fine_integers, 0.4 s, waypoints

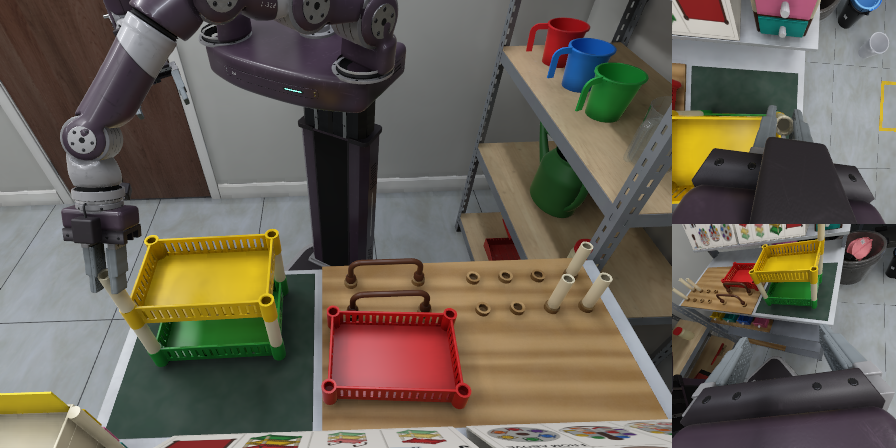R 279 -205 325, 41 70 -59, 82 -56 -9, 94. L 658 63 275, 46 21 -86, 43 -90 1, 23. Base. Camera 813 590 803, -59 -38 -71, -52 86 -3
27949,-20531,32494,-21725,-10783,-10396,9400,65827,6286,27509,-28556,-6445,-7869,2263,0,0,0

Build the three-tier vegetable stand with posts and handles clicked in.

28196,-20554,32441,-21740,-10789,-10379,9400,65890,6281,27453,-28590,-6458,-7752,4563,-2,1,1
